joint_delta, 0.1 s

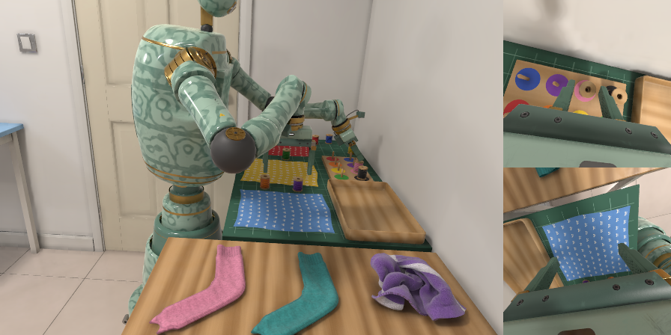R joints 51 58 -46 138 127 -137 30, 341 -250 163, 1 0 -100, -100 0 -1, 110. L joints 54 21 -51 85 49 -91 -108, 639 149 82, 58 0 -82, 1 -100 0, 45. Torso joints 310. Base. Camera 270 -1186 521, -3 93 -36, 100 5 4

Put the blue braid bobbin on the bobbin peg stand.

R501500499500500499501500 L495529523546526441548500 B500500500
